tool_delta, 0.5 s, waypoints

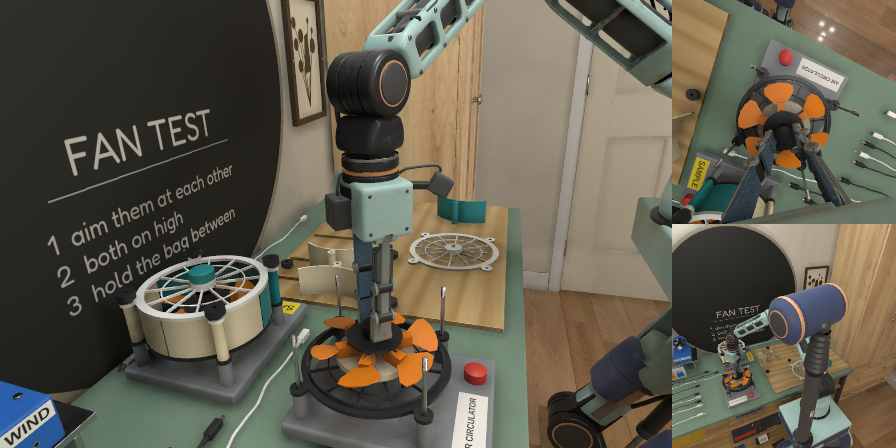R 29 309 478, -1 100 -1, 33 0 -95, 31. Base. Camera 442, -2 36 93, 100 6 0

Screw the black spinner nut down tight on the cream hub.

R500500501502500612469
